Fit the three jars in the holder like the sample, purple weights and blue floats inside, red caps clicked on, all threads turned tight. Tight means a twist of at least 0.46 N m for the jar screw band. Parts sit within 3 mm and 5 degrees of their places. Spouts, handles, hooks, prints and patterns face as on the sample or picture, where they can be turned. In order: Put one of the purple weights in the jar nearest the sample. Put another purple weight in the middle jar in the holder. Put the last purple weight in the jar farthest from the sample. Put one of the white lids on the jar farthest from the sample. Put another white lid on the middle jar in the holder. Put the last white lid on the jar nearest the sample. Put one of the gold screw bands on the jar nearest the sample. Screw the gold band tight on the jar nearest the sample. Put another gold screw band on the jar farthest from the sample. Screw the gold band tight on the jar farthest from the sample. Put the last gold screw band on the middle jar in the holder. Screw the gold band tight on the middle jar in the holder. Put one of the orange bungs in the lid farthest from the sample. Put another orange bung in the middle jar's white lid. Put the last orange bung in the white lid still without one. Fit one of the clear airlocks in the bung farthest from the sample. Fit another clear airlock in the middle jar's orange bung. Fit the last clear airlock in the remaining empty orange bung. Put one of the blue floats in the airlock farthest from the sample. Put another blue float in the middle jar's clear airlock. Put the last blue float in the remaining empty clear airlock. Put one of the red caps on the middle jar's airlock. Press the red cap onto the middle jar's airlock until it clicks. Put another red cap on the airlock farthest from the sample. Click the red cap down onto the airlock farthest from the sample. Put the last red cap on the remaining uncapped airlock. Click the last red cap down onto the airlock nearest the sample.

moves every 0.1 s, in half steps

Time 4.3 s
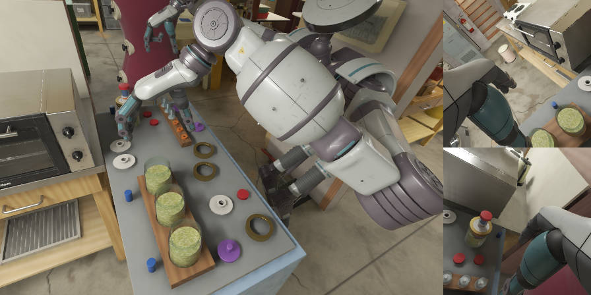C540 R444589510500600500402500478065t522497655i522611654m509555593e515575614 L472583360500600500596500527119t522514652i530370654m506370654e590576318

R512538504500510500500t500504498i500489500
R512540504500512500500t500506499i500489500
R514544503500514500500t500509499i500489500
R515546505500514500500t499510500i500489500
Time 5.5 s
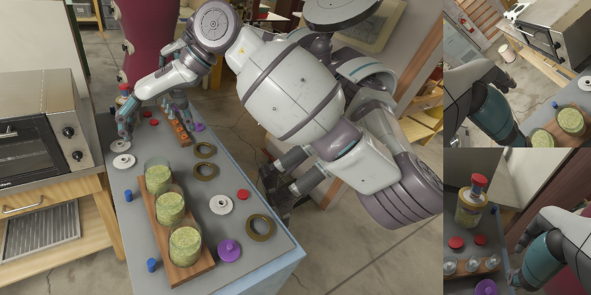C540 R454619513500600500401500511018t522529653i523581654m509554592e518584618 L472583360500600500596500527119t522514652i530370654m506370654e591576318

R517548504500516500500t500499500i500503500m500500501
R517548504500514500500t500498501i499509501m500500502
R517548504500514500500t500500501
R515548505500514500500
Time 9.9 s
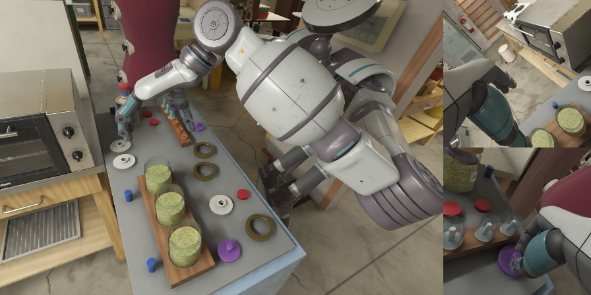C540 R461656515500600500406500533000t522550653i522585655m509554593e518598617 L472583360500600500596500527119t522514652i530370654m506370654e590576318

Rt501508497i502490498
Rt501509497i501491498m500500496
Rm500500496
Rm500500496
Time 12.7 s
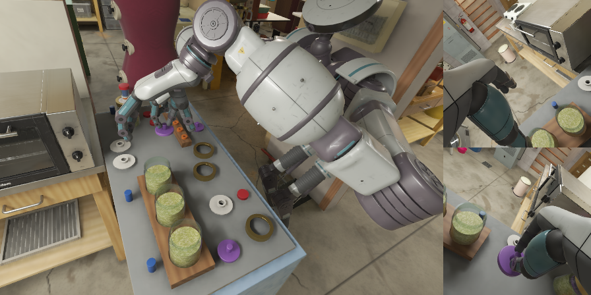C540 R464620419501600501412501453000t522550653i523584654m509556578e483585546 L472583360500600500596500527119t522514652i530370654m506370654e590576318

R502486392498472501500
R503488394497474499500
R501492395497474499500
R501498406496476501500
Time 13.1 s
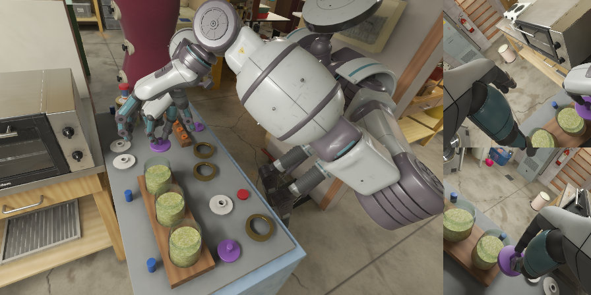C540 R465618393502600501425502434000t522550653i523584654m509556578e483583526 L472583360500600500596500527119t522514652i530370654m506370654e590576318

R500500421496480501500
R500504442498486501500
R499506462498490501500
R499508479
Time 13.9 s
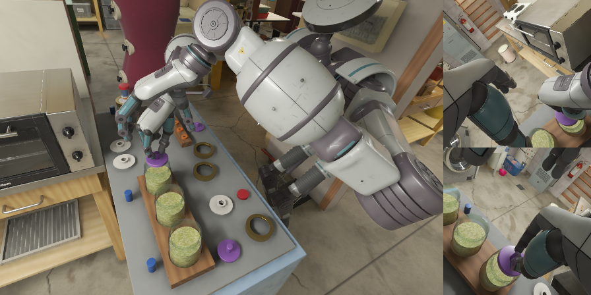C540 R465619381501600500432501426000t522550653i523584654m509556578e484584514 L472583360500600500596500527119t522514652i530370654m506370654e590576318

R500500500
R500506500499500503500
R499518503500500504500t502508497
R499530503500500504500
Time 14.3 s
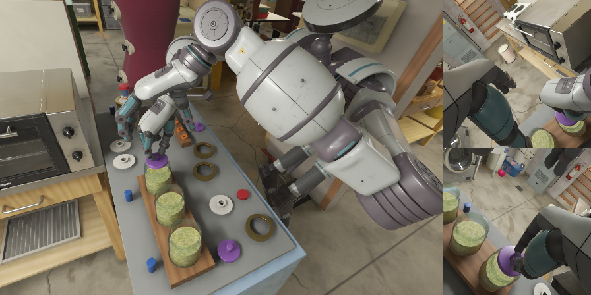C540 R465621381499600500432499426000t522550653i523584654m509556578e484585515 L472583360500600500596500527119t522514652i530370654m506370654e590576318

R498542501
R498546501
R498544501
R500536500
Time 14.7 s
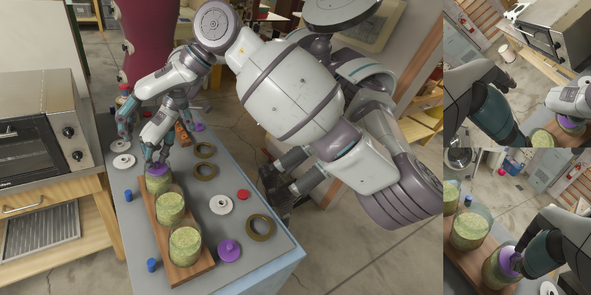C540 R465631381498600500432499426000t522550652i523584654m509556578e484590516 L472583360500600500596500527119t522514652i530370654m506370654e590576318

R501528502
R501516502t501504499i501496499
Rt499500500i500499500
Rt500499500i500501500
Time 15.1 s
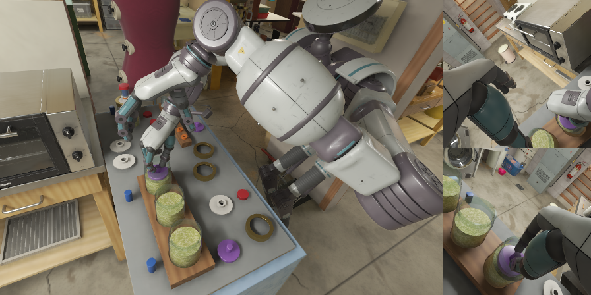C540 R465634381498600500432499426001t522549653i523584655m509556578e484592516 L472583360500600500596500527119t522514652i530370654m506370654e590576318

hold
R500498500t501499500i500501500
hold
hold
hold
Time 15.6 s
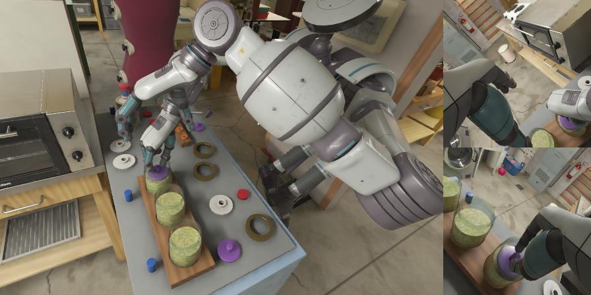C540 R465634381498600500432498426003t523548653i523586655m509556578e484592516 L472583360500600500596500527119t522514652i530370654m506370654e590576318

R500494500 L515506490
R500488500 L535514478
R502472499t500497500m500499504 L553520465
R503458503t499492500m500499507 L564524459
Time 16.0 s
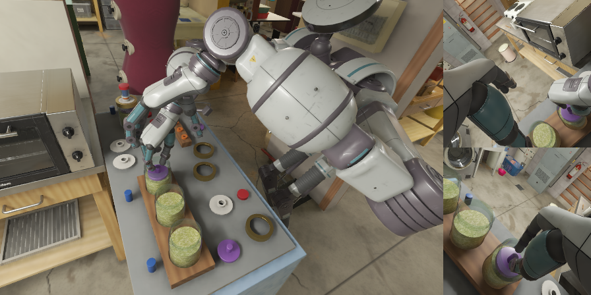C540 R465631382498600499432498426003t523547653i523586655m509556579e484590516 L479585356499600500596500527119t522514652i530370654m506370654e598578316

R507452523t499490500m500500507 L573528451
R511458547t499490500i500501500m500500508 L581532448
R517476575500498500500t499490500i499504500m500499506 L585534449
R523498594m500499505 L585532447
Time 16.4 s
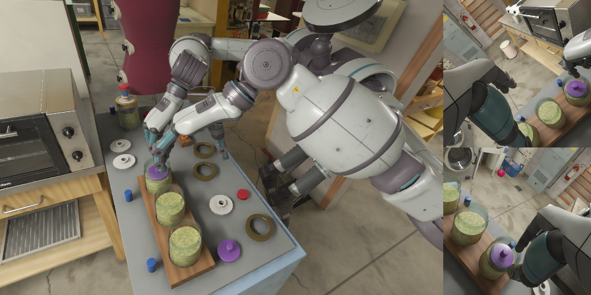C540 R467623391498600499433498426015t521536653i523587655m509555589e483586525 L496592345499600500596501527119t522514652i530370654m506370654e620581311

R524516602502496499500i499501500m500499504 L585532447
R523524600i500499500m500500502 L583532447
R523528600501498497500i500498500 L575530450
R525530600501498497500i500497500m500500501 L567528456
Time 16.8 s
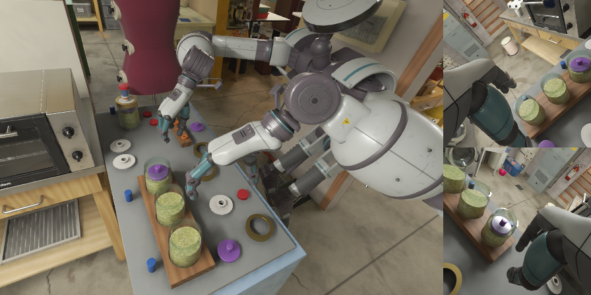C540 R472627413497600499434498425019t521532653i522588655m509554592e484590547 L514599333499600500596501527119t522514652i530370654m506370654e644582312

R524528602501496497500i500497500 L552526468
R524528602 L536524478
R524530602503498497500 L519516488
R523530600503498497500
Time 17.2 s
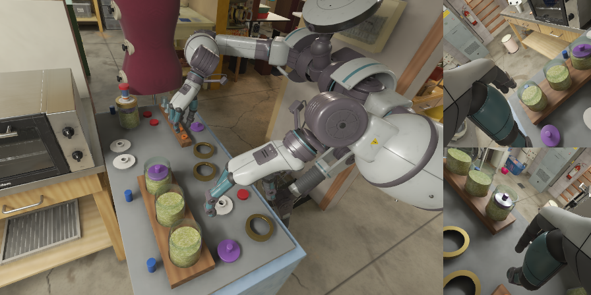C540 R478633435498600499436498423017t521532653i522585655m509554593e489594570 L522604328499600500596501527119t522514652i530370654m506370654e656581314

R523528600501496497500
R523528600
R523528600501498497500
R524528598e558502596
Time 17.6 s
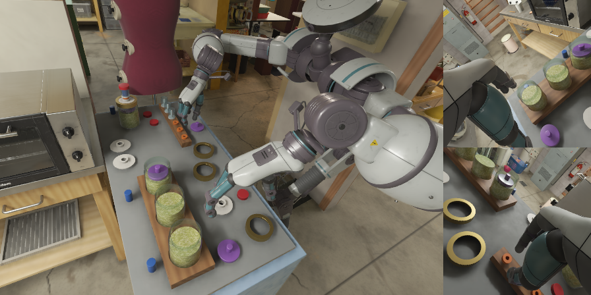C540 R482638453499600499437499422017t521532653i522585655m509554593e499597592 L522604328499600500596501527119t522514652i530370654m506370654e656581314

R523524590502498499500e558492591
R520524580502496499500e557496577 L499500498
R515524563
R510522543
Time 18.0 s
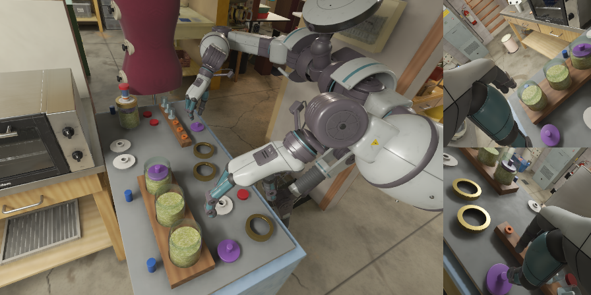C540 R487644474499600500439499421017t521532653i522585655m509554593e511596610 L522604328499600500596501527119t522514652i530370654m506370654e656581314

R504514522
R500506506501500497500
hold
hold
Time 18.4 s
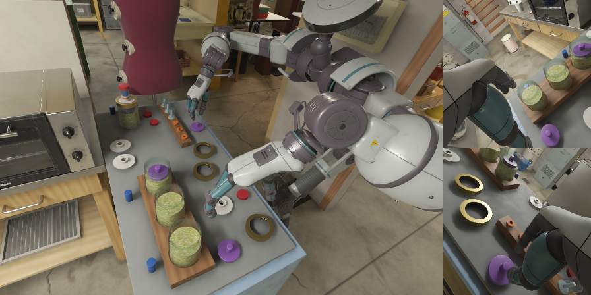C540 R488646476500600500439500421017t521532653i522585655m509554593e514597612 L522604328500600500596500527119t522514652i530370654m506370654e656581314

R501514502
R503528503
R504538500
R504538499i500499500
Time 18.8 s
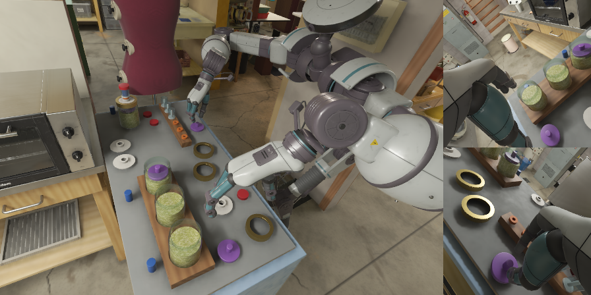C540 R489651477500600500439500421017t521532653i522585655m509554593e514599612 L522604328500600500596500527119t522514652i530370654m506370654e656581314

R502532499t501503500i501495500
R500522500
R501512502t500503500i500495500
Rt500503500i500496500
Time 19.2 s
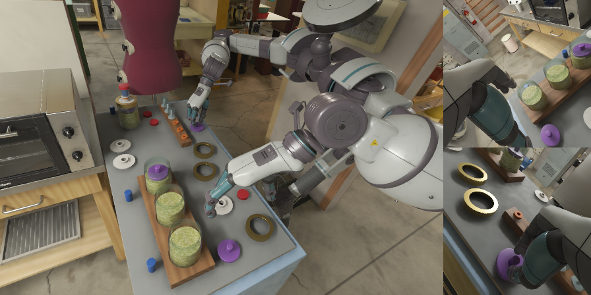C540 R489656477500600500439500421012t521535653i523581655m509554593e515601613 L522604328500600500596500527119t522514652i530370654m506370654e656581314

R500500500i500496500
Rt500503500i500495500
Rt500503500i501495500
Rt500503500i501495500
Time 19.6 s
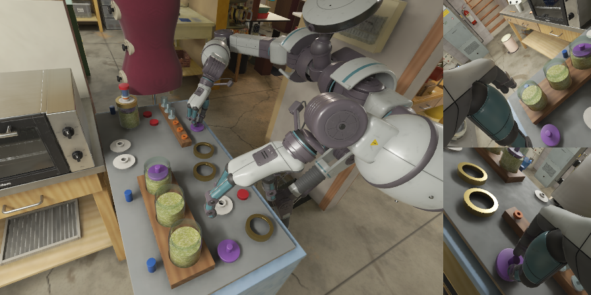C540 R489656477500600500439500421007t521538653i524575655m509554593e515601613 L522604328500600500596500527119t522514652i530370654m506370654e656581314

Rt500503500i501495500
Rt500500501i500499499
Rt500504499i500495498m500500498
Rt501509497i501492497m500499496
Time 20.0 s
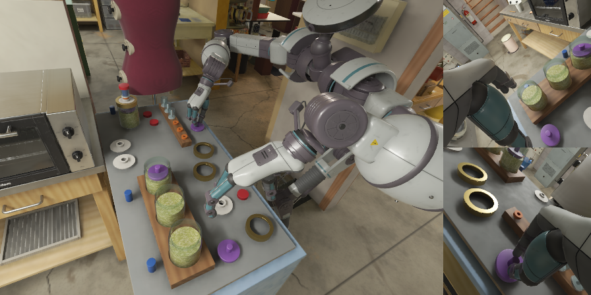C540 R489656477500600500439500421006t521538654i524574655m509554593e515601613 L522604328500600500596500527119t522514652i530370654m506370654e656581314

Rt501510497i501491497
Ri502490497m500500496
R500496500t501509498m500500496
R500484500m500500496
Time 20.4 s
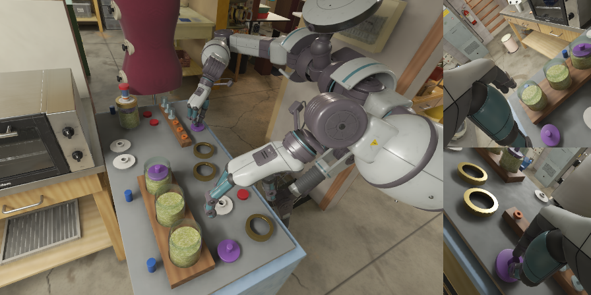C540 R489656477500600500439500421003t522539653i524572654m509554587e515601613 L522604328500600500596500527119t522514652i530370654m506370654e656581314

R500470500m500500496
R499450498e492470495
R500436487m500500496e483466489
R496436456
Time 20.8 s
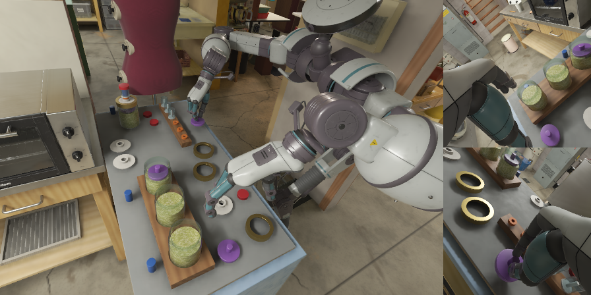C540 R489648476500600500439500421003t522539653i525572654m509554584e513596612 L522604328500600500596500527119t522514652i530370654m506370654e656581314

R493450424502498499500m500500497
R490462401m500501498
R491468392
R491468392m500502498
